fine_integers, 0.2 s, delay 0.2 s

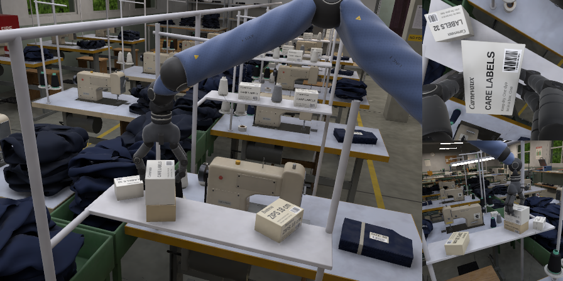R 631 -878 132, 0 -1 -100, -93 37 0, 83, tips 0 -56 177, 15 49 178, -15 49 178. Camera 996 72 670, -45 -81 -38, -88 47 5
63142,-87830,13206,17587,-26012,85,8267,0,-5569,17673,1517,4947,17806,-1517,4949,17801

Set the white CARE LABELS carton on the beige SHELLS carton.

63124,-87830,13286,17587,-26022,112,7489,0,-5470,17674,1517,4844,17811,-1517,4846,17805
